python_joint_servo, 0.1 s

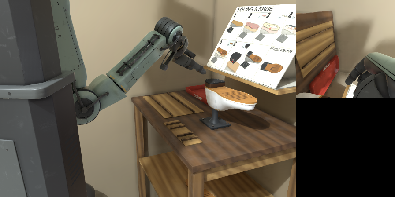R joints 53 2 126 31 -75 -95, 476 -363 1019, 38 -70 -61, 87 50 -3, 49, tips 20 10 148, 20 102 150, 8 53 90, -14 48 79. Torso joints 693. Camera -494 -342 1236, 93 16 -33, 16 -99 -3
arm.servo_j([0.919, 0.030, 2.191, 0.543, -1.313, -1.665])
arm.gripper.move(0.049)
arm.move_thumb(0.020, 0.010, 0.148)
arm.move_index(0.020, 0.102, 0.150)
arm.move_middle(0.008, 0.053, 0.090)
arm.move_ring(-0.014, 0.048, 0.079)
torso.move(0.693)

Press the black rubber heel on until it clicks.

arm.servo_j([0.902, -0.024, 2.288, 0.524, -1.347, -1.628])
arm.move_thumb(0.020, 0.009, 0.148)
arm.move_index(0.019, 0.102, 0.150)
arm.move_middle(0.008, 0.052, 0.089)
